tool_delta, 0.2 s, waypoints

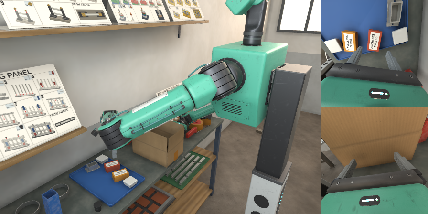R 70 754 1324, -59 22 -77, -79 0 61, 110. L -257 709 1055, -3 100 -1, -43 0 90, 69. Base. Camera 1619, 0 39 92, 100 -1 0

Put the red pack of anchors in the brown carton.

R500500500 L507497508501497496500 B500500500
